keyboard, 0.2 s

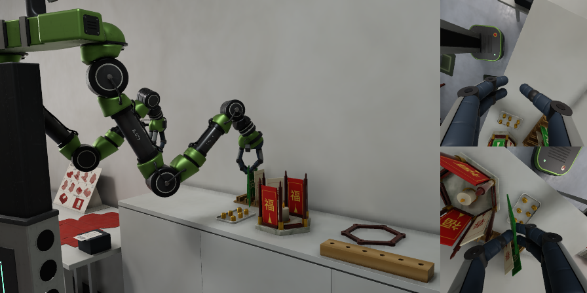R 97 301 1513, -6 97 25, -99 -9 10, 0, tips 0 -7 145, 12 8 146, -12 8 146. L -278 259 1753, -6 100 -8, 42 9 90, 19, tips 0 19 145, 12 -18 147, -12 -18 146. Base. Camera 509, 0 14 99, 100 3 0

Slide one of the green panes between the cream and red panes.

R> d12 f9 s8 e3
